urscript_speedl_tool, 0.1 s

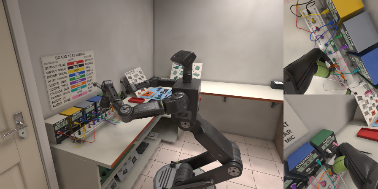R -253 534 1451, -78 62 -13, -7 13 99, 12, tips 15 28 125, 15 67 125, 6 43 74, -10 40 66, -21 40 59. L -297 528 1308, 2 64 77, 36 -72 59, 0, tips 17 -37 124, 16 -59 125, 7 -45 63, -10 -43 56, -22 -42 51. Base. Camera 665, -1 32 95, 100 2 0

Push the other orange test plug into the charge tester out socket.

speedl(in_tool([0.116, 0.091, -0.031, 0.62, 0.51, 0.01]), a=5) # right
rq_move(223) # right
set_thumb([0.000, 0.000, 0.000]) # right
set_index([0.000, 0.000, 0.000]) # right
set_middle([0.000, 0.000, 0.000]) # right
set_ring([0.000, 0.000, 0.000]) # right
set_little([0.000, 0.000, 0.000]) # right
speedl(in_tool([0.125, 0.028, 0.131, 0.49, 0.27, 0.08]), a=5) # left
rq_move(254) # left
set_thumb([-0.008, -0.025, -0.010]) # left
set_index([0.005, 0.019, -0.009]) # left
set_middle([0.000, 0.000, 0.000]) # left
set_ring([0.000, 0.000, 0.000]) # left
set_little([0.000, 0.000, 0.000]) # left
set_base([0.000, 0.000, 0.00])
